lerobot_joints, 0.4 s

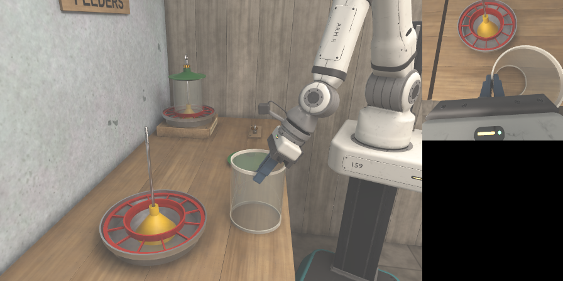R joints 20 22 138 -103 21 -39, 442 -226 949, 25 -47 -85, -88 -47 0, 5. Torso joints 547. Base. Camera 1032 21 1296, -78 -51 -37, -54 84 -1
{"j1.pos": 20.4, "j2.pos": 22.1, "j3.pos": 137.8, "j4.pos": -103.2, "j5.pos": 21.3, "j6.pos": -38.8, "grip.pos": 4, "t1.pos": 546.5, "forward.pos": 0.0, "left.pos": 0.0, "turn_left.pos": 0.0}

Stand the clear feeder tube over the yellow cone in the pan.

{"j1.pos": 21.4, "j2.pos": 15.4, "j3.pos": 134.2, "j4.pos": -77.0, "j5.pos": 20.8, "j6.pos": -67.7, "grip.pos": 0, "t1.pos": 546.6, "forward.pos": 0.1, "left.pos": 0.0, "turn_left.pos": 0.0}
